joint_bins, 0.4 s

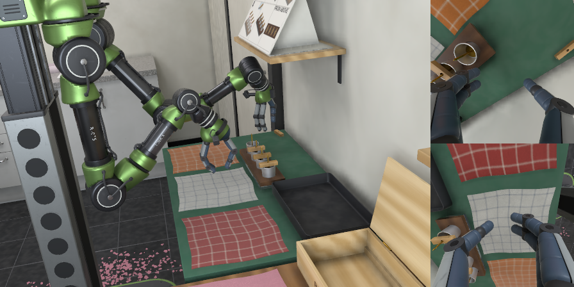R joints -16 -6 139 -12 -92 -167, 424 -147 117, 3 0 -100, -100 4 -3, 29, tips 0 -24 146, 12 22 147, -12 22 147. L joints -12 30 91 -33 -93 -130, 664 158 121, 5 -2 -100, 68 73 2, 74, tips 0 46 145, 12 -45 147, -12 -45 147. Torso joints 568. Base. Camera 260 -1405 695, 12 92 -37, 98 -16 -10

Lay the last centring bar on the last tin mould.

128 128 128 128 128 128 58 128 128 128 128 128 128 128 128 128 143 143 95 115 123 170 150 128 128 128 128 128 128 128 128 128 128 128 128 128
